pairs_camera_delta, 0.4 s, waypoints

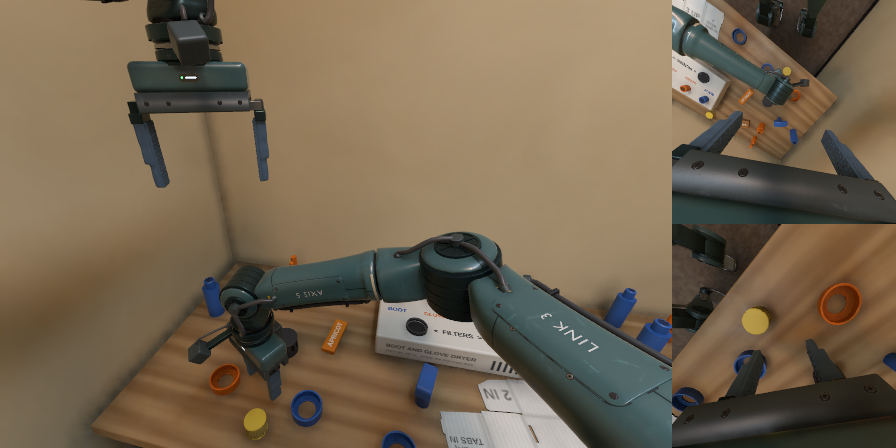R -134 286 534, 1 89 46, -73 -31 61, 59. L -153 -64 362, 0 89 46, -98 9 -18, 110. Base. Head -12 27. Camera 560, 0 -89 -46

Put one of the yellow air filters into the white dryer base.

R: position x=-5 y=+27 z=-41 rotation rx=-0.1 ry=+0.0 rz=+0.0 | base forward=-1 left=+0 turn_left=+0.0
